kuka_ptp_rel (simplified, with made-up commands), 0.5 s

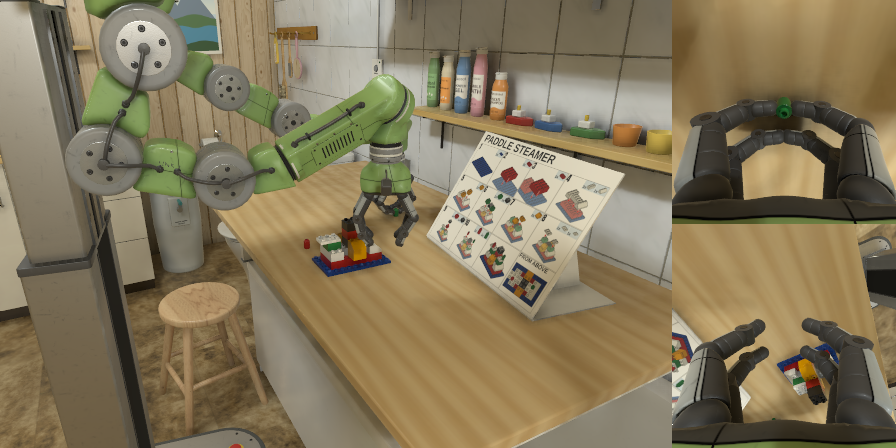R joints -2 -27 89 54 115 155 -44, 463 -180 995, 0 1 -100, -94 34 0, 40, tips 18 -28 146, 18 28 146, -18 27 146, -18 -27 146. L joints 6 55 -7 41 145 108 147, 669 258 865, 0 0 -100, -99 -13 0, 11, tips 18 13 130, 18 -14 130, -18 -6 130, -18 6 130. Torso joints 760. Base. Camera 132 -988 1360, 26 89 -36, 96 -29 -2

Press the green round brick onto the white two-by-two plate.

R: PTP_REL {A1 7.48, A2 2.97, A3 -9.94, A4 4.67, A5 5.42, A6 -6.33, A7 4.80}
R: GRIP(40.0)
L: PTP_REL {A1 0.03, A2 -0.12, A3 0.21, A4 -0.14, A5 0.06, A6 -0.09, A7 0.02}
L: GRIP(0.0)
L: SET_thumb({thumb_x 0.0, thumb_y -1.4, thumb_z -1.4})
L: SET_index({index_x 0.0, index_y 3.2, index_z -1.4})
L: SET_middle({middle_x 0.0, middle_y 3.8, middle_z -2.2})
L: SET_ring({ring_x 0.0, ring_y -2.3, ring_z -1.6})
